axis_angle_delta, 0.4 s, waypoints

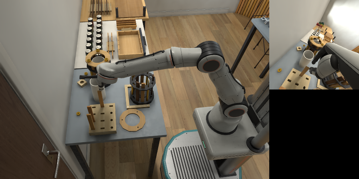R 715 -233 1062, 17 -5 -99, -3 -100 4, 4, tips 21 48 176, 22 85 178, 9 62 105, -14 57 94, -31 56 85. Base. Camera 618 544 1950, -8 -63 -77, -99 12 0

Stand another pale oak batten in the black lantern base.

position: 1.4 0.1 -1.9; rotation: -0.21 -0.92 0.33 1.3; gripper: 0.5; thumb: 0.0 0.1 0.0; index: 0.0 0.0 0.0; middle: 0.0 0.1 -0.1; ring: 0.0 0.0 0.0; little: 0.1 0.0 0.0
